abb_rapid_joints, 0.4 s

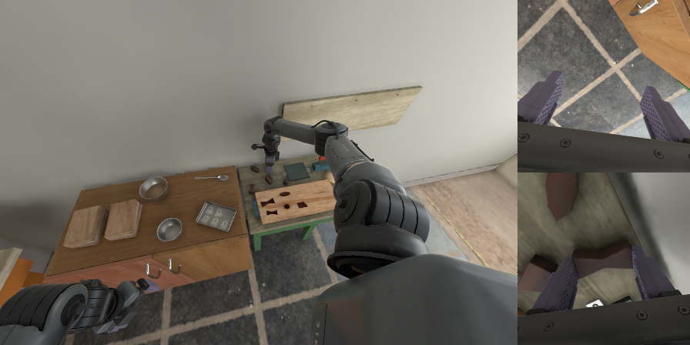R joints 15 70 -29 53 -65 -11 -132, 326 -714 28, 1 -7 -100, 19 -98 7, 65. L joints 90 10 -107 79 -70 3 -39, 520 18 177, 3 -6 -100, -32 -95 4, 94. Torso joints 483. Base. Head -72 53. Camera 183 -71 829, 19 -58 -80, -95 -31 0
T_ROB_R: MoveAbsJ [14.6,69.7,-29.1,53.0,-65.1,-11.0,-132.1], vmax, fine, tool0;
T_ROB_R: g_MoveTo 64.6;
T_ROB_L: MoveAbsJ [90.5,9.8,-106.7,79.0,-70.2,3.2,-38.8], vmax, fine, tool0;
T_ROB_L: g_MoveTo 94.0;
Set_torso [483.2];
Set_base [0.0,0.0,0.0];
Set_head [-72.0,52.8];

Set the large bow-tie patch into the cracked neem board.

T_ROB_R: MoveAbsJ [7.5,76.8,-25.2,64.3,-66.4,-7.8,-122.3], vmax, fine, tool0;
T_ROB_R: g_MoveTo 54.7;
Set_base [-0.1,0.0,0.0];
Set_head [-72.0,52.7];
